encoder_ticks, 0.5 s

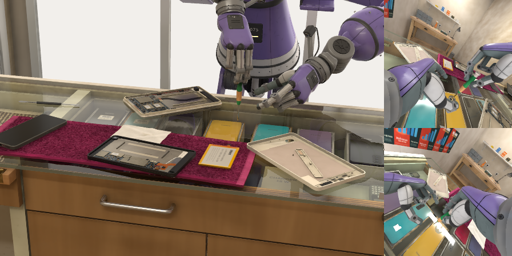R joints 136 11 -110 69 89 -53 42, 655 34 105, 1 0 -100, 94 34 1, 5, tips 15 36 124, 23 58 125, 6 55 125, -10 42 58. L joints 119 48 -111 91 36 -3 129, 651 83 58, 15 -88 -45, -98 -18 1, 48, tips 15 -4 123, 15 -90 124, 7 -44 74, -10 -40 66. Torso joints 420. Camera 1964 187 538, -90 -18 -39, -20 98 2
3594,2178,797,2831,3058,1450,2530,5,15,36,124,23,58,125,6,55,125,-10,42,58,3400,2589,784,3080,2460,2013,3521,48,15,-4,123,15,-90,124,7,-44,74,-10,-40,66,420

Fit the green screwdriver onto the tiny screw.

3594,2178,797,2831,3058,1450,2530,0,15,42,123,23,55,124,6,53,124,-10,42,58,3423,2607,751,3083,2470,2039,3519,48,15,-4,123,15,-90,124,7,-43,74,-10,-40,66,420
